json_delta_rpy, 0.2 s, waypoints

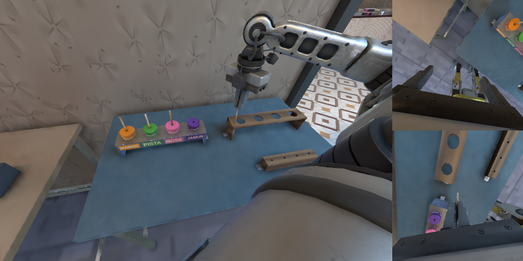R 341 -388 217, -1 0 -100, -99 -10 1, 5. L 357 188 351, 0 0 -100, 0 -100 0, 110. Base. Head -35 46. Camera 106 -46 494, 57 -40 -72, -57 -82 0

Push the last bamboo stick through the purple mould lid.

{"right": {"position": {"x": 48.1, "y": 40.7, "z": 10.0}, "rotation": {"roll": 0.1, "pitch": -0.4, "yaw": 0.0}, "grip": 0.00}, "left": {"position": {"x": 0.2, "y": -0.1, "z": 0.0}}, "base": {"forward": -0.1, "left": 0.0, "turn_left": 0.0}}
